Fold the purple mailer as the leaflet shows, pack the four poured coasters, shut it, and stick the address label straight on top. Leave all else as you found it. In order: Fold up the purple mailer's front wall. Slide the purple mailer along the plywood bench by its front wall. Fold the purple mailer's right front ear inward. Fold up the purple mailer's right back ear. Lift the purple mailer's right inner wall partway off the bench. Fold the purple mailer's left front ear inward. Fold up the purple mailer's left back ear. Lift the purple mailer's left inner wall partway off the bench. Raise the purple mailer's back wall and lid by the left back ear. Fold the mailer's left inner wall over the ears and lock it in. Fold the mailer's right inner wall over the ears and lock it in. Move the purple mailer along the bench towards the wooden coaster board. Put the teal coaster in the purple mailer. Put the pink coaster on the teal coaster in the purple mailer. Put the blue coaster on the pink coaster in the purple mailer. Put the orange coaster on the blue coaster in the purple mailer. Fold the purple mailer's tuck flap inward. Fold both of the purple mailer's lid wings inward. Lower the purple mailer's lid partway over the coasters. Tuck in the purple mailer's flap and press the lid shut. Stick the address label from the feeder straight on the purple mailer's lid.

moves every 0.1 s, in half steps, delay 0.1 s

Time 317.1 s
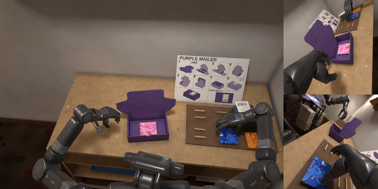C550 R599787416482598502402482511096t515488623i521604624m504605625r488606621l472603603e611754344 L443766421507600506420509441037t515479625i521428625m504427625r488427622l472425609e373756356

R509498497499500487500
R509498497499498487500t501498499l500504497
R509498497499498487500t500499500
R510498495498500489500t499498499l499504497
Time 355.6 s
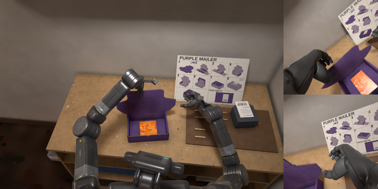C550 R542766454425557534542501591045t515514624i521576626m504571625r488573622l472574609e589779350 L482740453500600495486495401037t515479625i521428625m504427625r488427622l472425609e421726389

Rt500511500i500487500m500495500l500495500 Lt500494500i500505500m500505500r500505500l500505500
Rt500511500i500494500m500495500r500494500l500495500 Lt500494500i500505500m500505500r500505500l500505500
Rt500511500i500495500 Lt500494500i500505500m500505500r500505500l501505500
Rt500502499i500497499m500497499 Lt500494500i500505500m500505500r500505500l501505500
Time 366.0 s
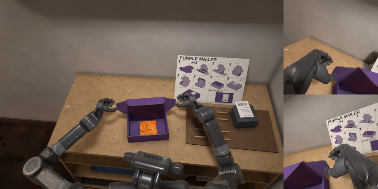C550 R531766453426557534542499591035t515522625i521572625m504572625r488572622l472574609e583781352 L446766451573557538546501411036t515478624i521428625m504428625r487427622l472425610e368748354

R469498497t500499500 L533496497
L514498497
R499498497
hold
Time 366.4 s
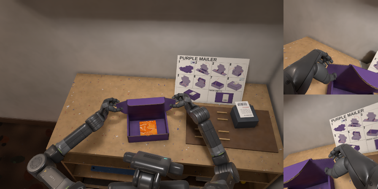C550 R526766453425557535542499591036t515521625i521572625m504572625r488573622l472574609e581782353 L450766451573557538546501411036t515478624i521427625m504428625r487427622l472425610e370749356

hold
Rt500506500i500495500m500495500r500494500l500495500 Lt500495500i500505500m500505500r500505500l500504500
hold
Rt500505500i500495500m500495500r500494500l501495500 Lt500495500i500505500m500505500r500505500l500504500
Rt500505500i500495500m500495500r500494500l501495500 Lt500496500i500505500m500505500r500505500l500505500
Rt500505500i500495500m500495500r500494500l500495500 Lt500496500i500505500m500505500r500505500l500506500
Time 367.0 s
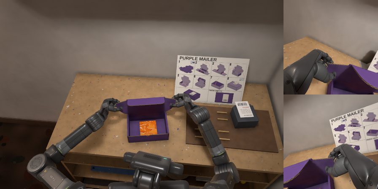C550 R527766453425557535542499591025t515527625i521567625m504568625r488567622l472570609e581782353 L450766451573557538546501411026t515474624i521432625m504433625r487432622l472429610e370749356

Rt500505500i500495500m500495500r500494500l500495500 Lt500496500i500505500m500505500r500505500l500506500
Rt500505500i500495500m500495500r500494500l500495500 Lt500496500i500505500m500505500r500505500l500506500
Rt500505500i500495500m500495500r500499499l500495500 Lt500496500i500505500m500505500r500506500l500506500
Rt500505500i500495500m500495500l500495500 Lt500496500i500506500m500506500r500506500l500507499
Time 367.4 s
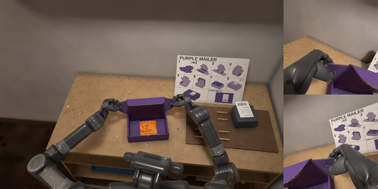C550 R527766453425557535542499591013t515533625i521561625m504561625r487560622l472563609e581782353 L450766451573557538546501411015t515469624i521439626m504439626r487439622l472437610e370749356

Rt500501500i500495500m500495500l500495500 Lt500496500i500506500m500506500r500503500l500507499
Ri500494500m500495500l500495500 Lt500499500i500506500m500506500r500500499l500506500
Ri500494500m500495500l500495500 Lt500499500m500501500r500502499l500505500
Rt500507498i500498499m500499499l500496500 Lt500493498i499502499m500501499
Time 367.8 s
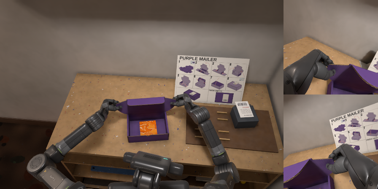C550 R527766453425557535541499591005t515535625i521555626m504556626r487561621l472556609e581782353 L450766451573557538546501411005t515466625i521446626m504446626r487442622l472445609e370749356

Rt501513496i500497497m500499498 Lt501488496i499504497m500502498
Rt501517495i500496497m500498498r500499500 Lt502485495i499505497m500503498r501503499
Rt501513496m500496498
Ri499494498m500494498r500498499 Lt501487496m500504498r501504499l500501500
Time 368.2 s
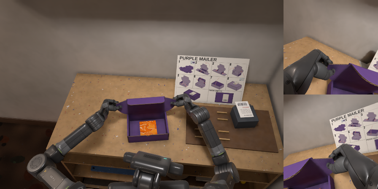C550 R526766453425557534541499591000t515539624i521553625m504556625r487561621l472553609e581782353 L450766451573557538546501411001t515463624i520449624m504446625r487442622l472448609e370749356

Ri499493497l500499500 Lt501488496i500505498r500503499
Rt501512496m501494497
Lr500503499
hold
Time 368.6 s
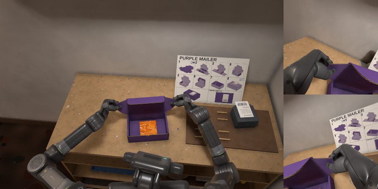C550 R526766453425557534541499591000t515539624i521552624m504555625r487560621l472552609e581782353 L450766451573557538546501411000t515463624i521449624m504446625r487443622l472449609e370749356

R502496497
hold
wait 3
R503496495501504498500 L500498496500494500500
R501496491501512498500 L501498491500488500500
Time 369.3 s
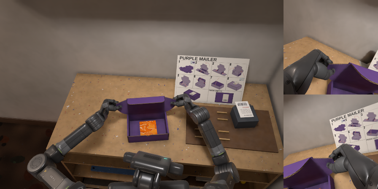C550 R526766453425557535542499591000t515539624i521552624m504555625r487560621l472552609e581782353 L450766451573557538546501411000t515463624i521449624m504446625r487443622l472449609e370749356

R500496486500520500500 L503498485500482500500
R499496480500524500500 L503498481500476500500
R496496476500526500500 L505498477500474500500
R494498472502528501500 L509498475500472500500
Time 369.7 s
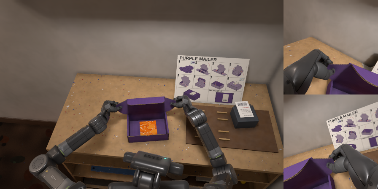C550 R526766451430557543551499586000t515539624i521552624m504555625r487560621l472552609e578785352 L450766449568557546555501417000t515463624i521449624m504446625r487442622l472449609e371752357

R488498471502530501500e469524492 L514498471500470500500i500504499r501505498
R483498470500530500500i500495498 L520498470501470498500
R478498471499528502500 L525498473501472498500e538520529
R472498473499526502500 L531498475501474498500i499505498m501505498r500504498l500501500e545518534
